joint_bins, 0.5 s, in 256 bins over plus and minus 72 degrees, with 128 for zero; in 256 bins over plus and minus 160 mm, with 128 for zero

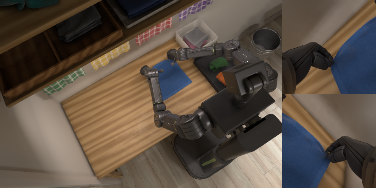R joints 62 18 -91 69 29 -51 69, 620 -45 848, 4 1 -100, 99 10 4, 0, tips 11 39 102, 19 48 106, 3 47 106, -11 40 102, -23 41 92. L joints 27 13 -25 79 7 -62 23, 613 158 848, 4 1 -100, -100 2 -4, 2, tips 15 -35 103, 18 -50 105, 4 -48 105, -11 -44 102, -23 -45 92. Torso joints 803. Base. Camera -57 449 2288, 36 -11 -93, -51 -85 -10

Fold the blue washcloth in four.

130 115 130 96 137 143 115 0 128 128 128 128 128 128 128 128 128 128 128 128 128 128 128 147 125 119 97 137 144 124 0 128 128 128 128 128 128 128 128 128 128 128 128 128 128 128 128 128 128 128
